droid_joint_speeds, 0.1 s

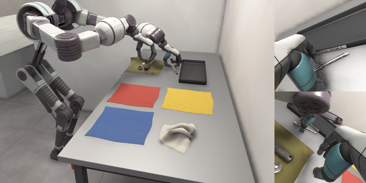R joints 111 41 -79 112 54 -80 63, 749 -56 981, -1 0 -100, 99 15 -1, 40, tips 21 28 153, 30 88 154, 6 88 154. L joints 103 27 -76 82 38 -85 77, 913 91 880, 0 -1 -100, -92 -39 0, 12, tips 24 -35 133, 26 -81 135, 9 -54 93. Torso joints 403. Base. Camera 1040 -1446 1435, -22 87 -44, 97 24 0

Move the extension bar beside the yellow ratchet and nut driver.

[0.00, 0.00, 0.00, 0.00, 0.00, 0.00, 0.00, 0.67, 0.000, 0.000, 0.000, 0.000, 0.000, 0.000, 0.000, 0.000, 0.000, -0.04, 0.00, -0.01, 0.01, -0.03, 0.02, 0.02, 0.90, 0.000, 0.000, 0.000, 0.000, 0.000, 0.000, 0.000, 0.000, 0.000, 0.000, 0.000, 0.000, 0.00]
